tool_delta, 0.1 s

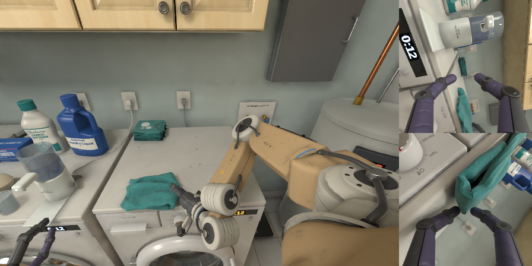R -74 464 377, -52 35 78, -64 -76 -9, 17, tips 0 -17 146, 0 16 146. L -402 438 226, -9 -4 99, 15 -99 -3, 31, tips 0 24 146, 0 -24 147. Base. Head -45 31. Camera 499, 0 52 85, 100 0 0

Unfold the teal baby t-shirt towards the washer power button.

R500500500500500500504t500498500i500502500 L500500500500500500499t500500500i500500500 B500500500
